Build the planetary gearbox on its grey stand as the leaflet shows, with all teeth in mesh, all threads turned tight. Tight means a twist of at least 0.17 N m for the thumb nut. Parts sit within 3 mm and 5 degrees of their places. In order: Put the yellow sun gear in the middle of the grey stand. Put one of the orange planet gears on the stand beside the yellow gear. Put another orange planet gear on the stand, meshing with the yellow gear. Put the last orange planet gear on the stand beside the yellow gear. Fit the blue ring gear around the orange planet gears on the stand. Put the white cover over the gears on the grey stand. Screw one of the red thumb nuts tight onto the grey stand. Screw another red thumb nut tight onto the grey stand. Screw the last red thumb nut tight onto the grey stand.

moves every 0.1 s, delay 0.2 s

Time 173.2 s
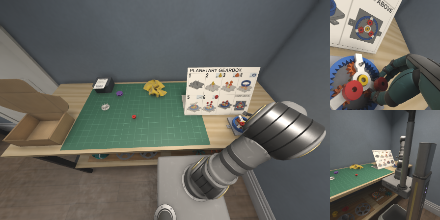C552 R626639331500600498564502577029t513519605i520560605m505560605e557549274

R501499502502442500500
R501499501501436500500
R501500500500432500500
R500500500500431500500
R500501499500431501500
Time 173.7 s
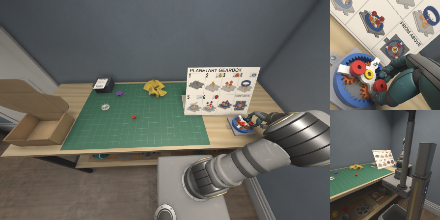C552 R626638332501600500482500598029t513519605i520560605m505560605e572556273

R499501499499432501500
R500500500499432501500
R500500500499432500500
R500500500499432500500
R499499500499442500500t500505500i500496500m500495500
